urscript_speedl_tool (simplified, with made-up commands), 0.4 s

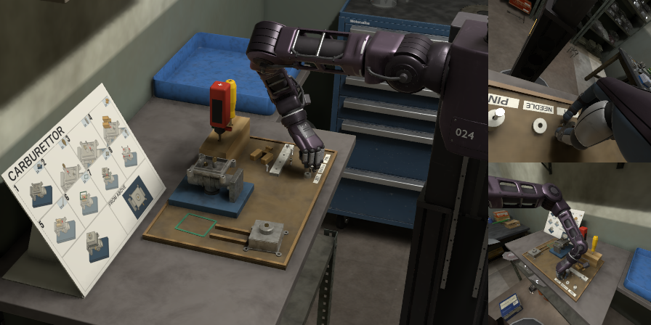R 180 1073 1720, 0 100 0, 66 0 -75, 5, tips 13 26 104, 13 52 105, 5 37 63, -8 34 56, -18 33 51. Base. Camera 2002, 1 53 85, 100 -1 0

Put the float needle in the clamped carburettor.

speedl(in_tool([0.000, 0.000, 0.002, 0.00, 0.00, 0.00]), a=5)
rq_move(255)
set_thumb([0.000, 0.013, 0.000])
set_index([-0.001, -0.011, 0.000])
set_middle([0.000, 0.000, 0.000])
set_ring([0.000, 0.000, 0.000])
set_little([0.000, 0.000, 0.000])
set_base([0.000, 0.000, 0.000])
